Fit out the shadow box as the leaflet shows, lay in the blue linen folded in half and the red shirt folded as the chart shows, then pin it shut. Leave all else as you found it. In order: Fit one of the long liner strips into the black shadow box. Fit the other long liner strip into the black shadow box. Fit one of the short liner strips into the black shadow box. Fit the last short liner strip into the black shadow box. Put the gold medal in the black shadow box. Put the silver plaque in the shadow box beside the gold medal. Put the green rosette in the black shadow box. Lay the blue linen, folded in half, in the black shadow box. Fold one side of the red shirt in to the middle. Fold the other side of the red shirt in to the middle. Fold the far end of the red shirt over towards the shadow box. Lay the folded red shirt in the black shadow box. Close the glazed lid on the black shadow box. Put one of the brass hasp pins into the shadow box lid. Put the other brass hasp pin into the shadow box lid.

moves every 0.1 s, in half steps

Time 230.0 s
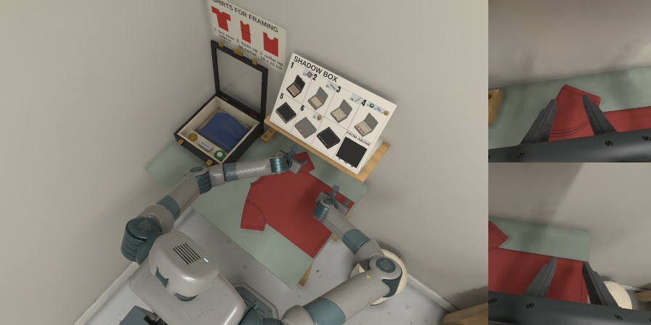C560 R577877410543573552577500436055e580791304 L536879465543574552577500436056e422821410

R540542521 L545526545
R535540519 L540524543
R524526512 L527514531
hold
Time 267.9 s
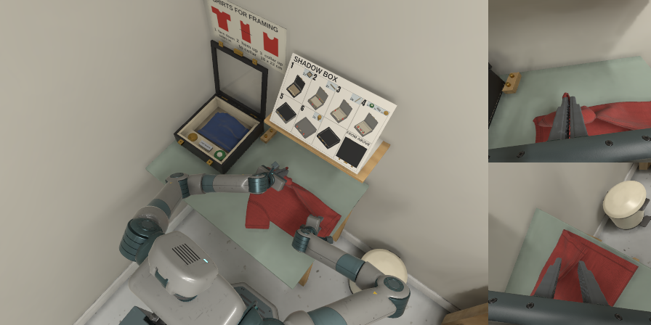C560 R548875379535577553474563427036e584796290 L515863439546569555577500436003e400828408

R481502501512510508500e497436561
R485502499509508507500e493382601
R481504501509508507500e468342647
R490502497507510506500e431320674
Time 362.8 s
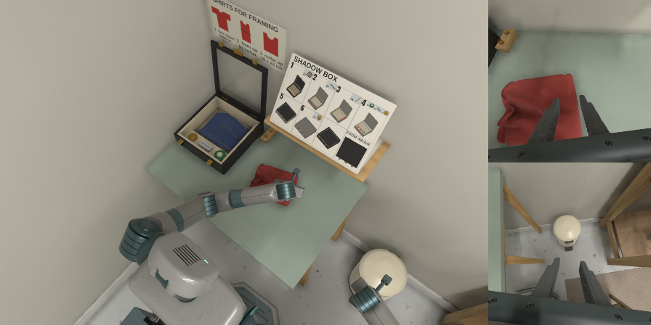C560 R585853298528594520553503415042e588758211 L521877426513587548593507463043e429837390

R529502412495514498500 L510520503
R524500427 L507522502499500503500
R520500439497508499500 L504522500
R514498452 L500524500
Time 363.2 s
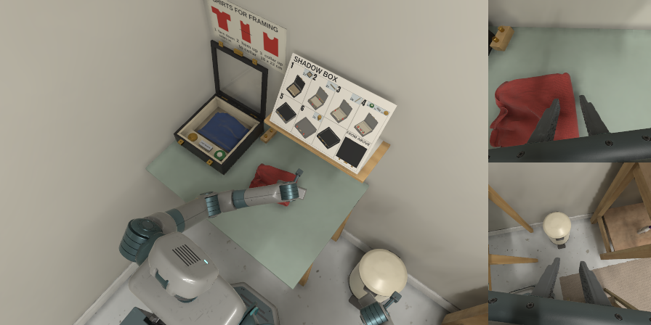C560 R590854286529594517548501412042e581760197 L523882426511587547592508463043e431837389

R509498460 L498524501
R507498467500504500500 L498526501
R506498470 L498524501
R504498481500504500500 L497516499
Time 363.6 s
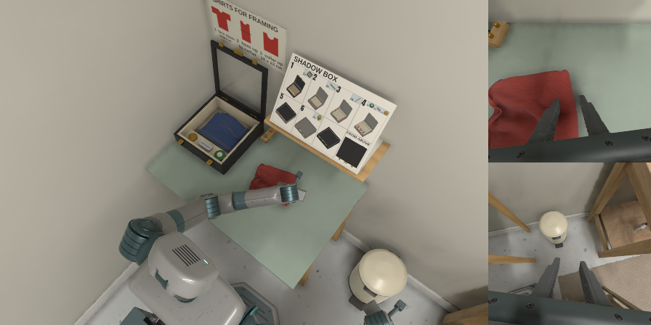C560 R592854280530594516546501411042e576760190 L523886426511587547592508463043e431838388

R500498489
hold
hold
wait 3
R494498502 L494498502
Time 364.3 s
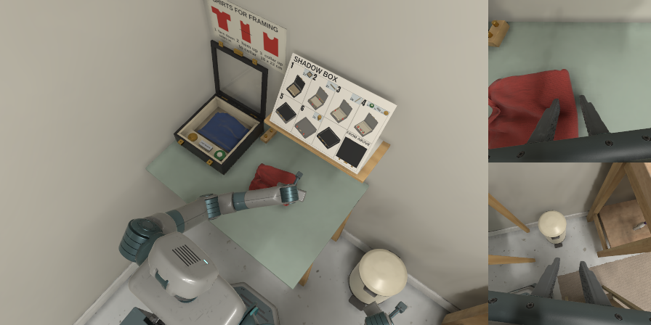C560 R592854279530594516546501411042e575761189 L523887426511587547592508463043e431838388

hold
hold
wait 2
L496500501
L496502501
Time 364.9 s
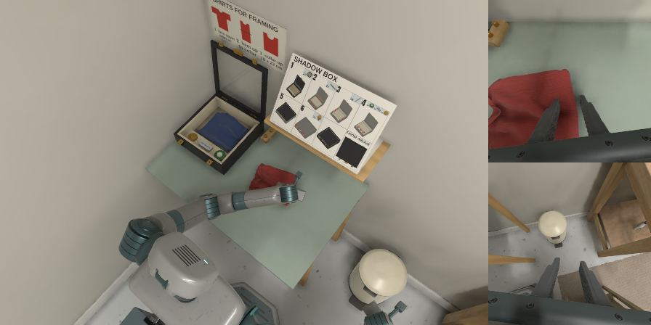C560 R591854279530594516546501411042e575761189 L522887427511587547592508463042e430838388

hold
L497502499
L497502499500500500494
L496502500
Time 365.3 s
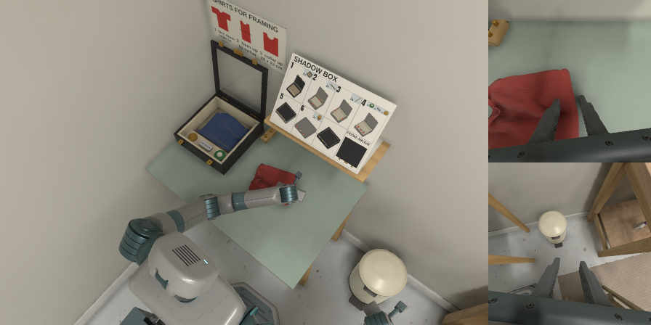C560 R591854279530594516546501411042e575761189 L522887427511587547592508463036e430838388

L492502501500500500491
L491502504
L491502504499500498493
hold
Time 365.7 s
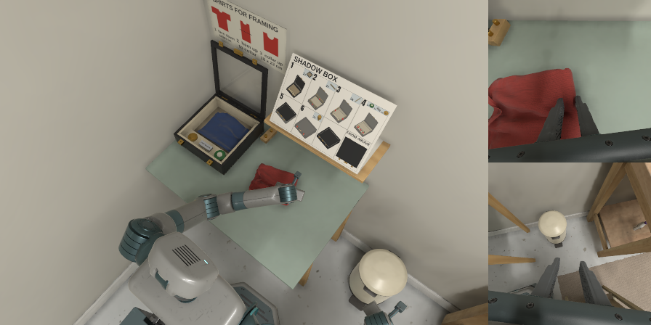C560 R591854279530594516546501411042e575761189 L521888427512587547592508463025e429839388

L492502501500500500495
L492502501
L492504501500500500495
L490504502
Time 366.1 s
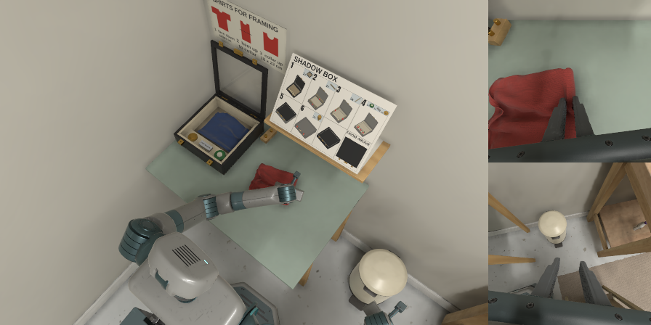C560 R591854279530594516546501411042e575760189 L520888427511587547592508463015e428839388

L490502502500500500495
L490504502
L490504502500500500496
L490504502
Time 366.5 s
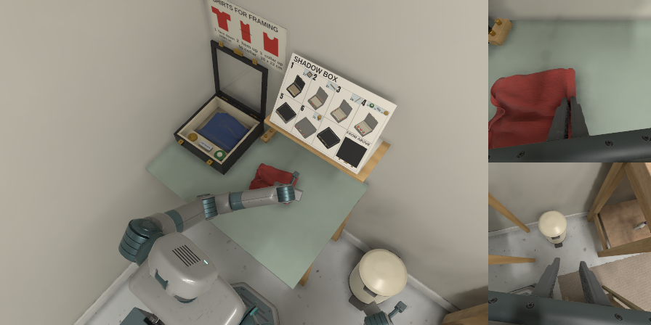C560 R591854279530594516546501411042e575760190 L519888428512587548592508463006e427839388

L490504502
L489504504
hold
L491504504498500501490
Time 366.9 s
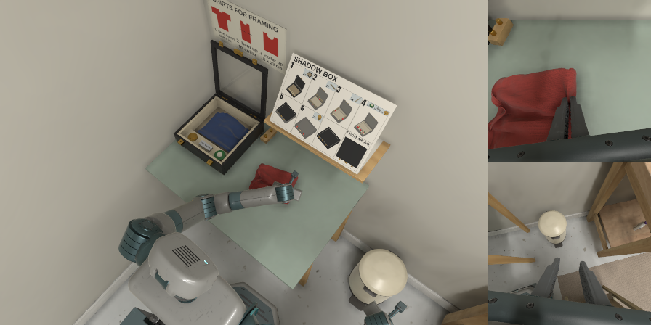C560 R591854279530594516546501411042e576760190 L518888428512587548592508463004e426839388

hold
hold
hold
hold
L496494500
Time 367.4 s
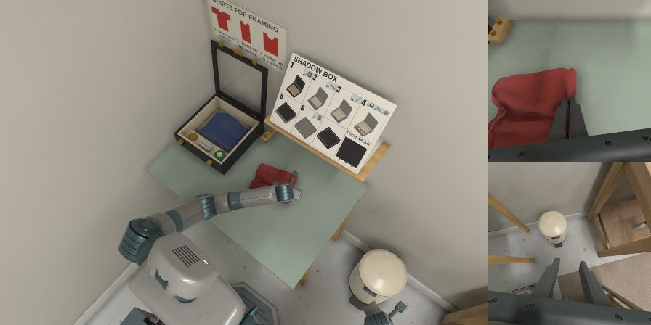C560 R591854279530594516546501411042e576760190 L518888428512587547592508462004e426839389

L492488501
L493480503
L493474503
L492466501500498500500
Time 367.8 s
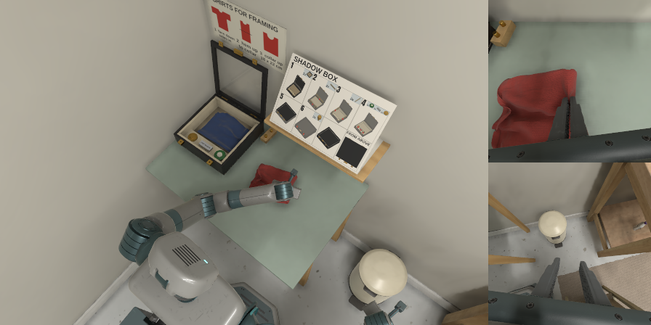C560 R591854280530594516546501411042e575761190 L517885429511588547592508463004e426839389

L490462502
L486458503
L483456506
L479454508501500502500
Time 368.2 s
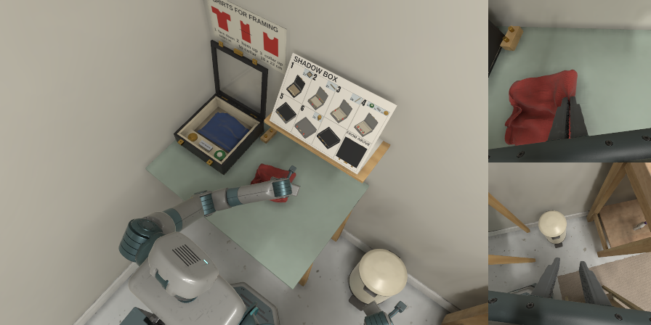C560 R591854280530594516546501411042e575761189 L515878429511588547593508463004e425838391

L478454509
L478452509
L475454507
L477454507
